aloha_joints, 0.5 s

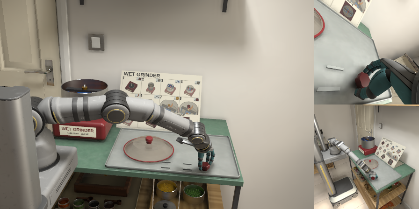R joints 82 76 20 46 12 33 -54, 307 -578 825, 1 0 -100, 81 -59 1, 46, tips 13 10 105, 20 68 105, 6 69 105. Torso joints 578. Base. Camera -795 -447 1506, 93 6 -37, 8 -100 4
[1.431, 1.322, 0.347, 0.795, 0.210, 0.568, -0.946, 0.57, 0.013, 0.010, 0.105, 0.020, 0.068, 0.105, 0.006, 0.069, 0.105, 0.578, 0.000, 0.000, 0.000]

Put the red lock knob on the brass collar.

[1.431, 1.322, 0.347, 0.795, 0.210, 0.569, -0.945, 0.42, 0.013, 0.013, 0.105, 0.019, 0.064, 0.105, 0.005, 0.061, 0.105, 0.578, 0.000, 0.000, 0.000]
